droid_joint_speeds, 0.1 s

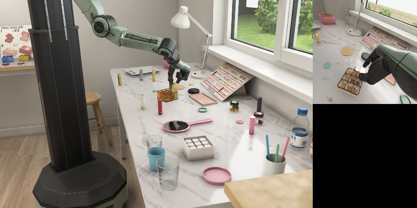R joints -30 29 52 42 -80 -60, 465 407 99, -36 0 -93, 0 100 0, 13, tips 20 33 148, 21 79 150, 8 53 84, -14 48 77. Torso joints 779. Base. Camera 1695 -602 553, -76 55 -34, 59 80 -3

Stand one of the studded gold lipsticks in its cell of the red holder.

[-0.03, -0.21, 0.65, -0.05, -0.25, 0.49, 0.82, 0.000, 0.000, 0.000, 0.000, 0.000, 0.000, 0.000, 0.005, 0.012, 0.000, 0.000, 0.000, 0.000, 0.000, 0.000, 0.00]
